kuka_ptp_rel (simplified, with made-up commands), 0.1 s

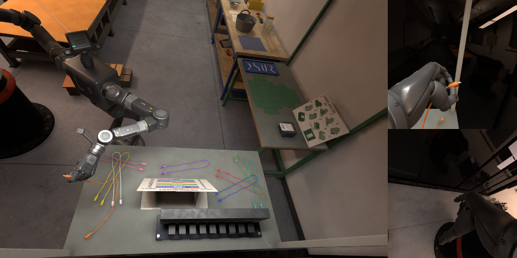R joints 20 114 24 108 113 -87 26, 316 -390 1326, 0 0 -100, 100 0 0, 72, tips 15 -12 123, 15 106 124, 6 43 74, -10 40 67, -22 39 60. L joints 63 95 -51 119 30 -41 113, 500 452 1241, 81 -27 -53, -54 -70 -47, 2, tips 18 -34 106, 18 -57 108, 6 -45 63, -10 -43 56, -22 -42 51. Torso joints 338. Base. Camera 493 937 2057, -55 -20 -81, -53 84 15

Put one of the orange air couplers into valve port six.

R: GRIP(71.6)
L: PTP_REL {A1 3.09, A2 0.11, A3 -0.41, A4 2.31, A5 -1.58, A6 -2.59, A7 2.67}
L: GRIP(0.0)
L: SET_thumb({thumb_x 0.2, thumb_y 1.1, thumb_z 0.0})
L: SET_index({index_x 0.0, index_y -1.1, index_z 0.0})
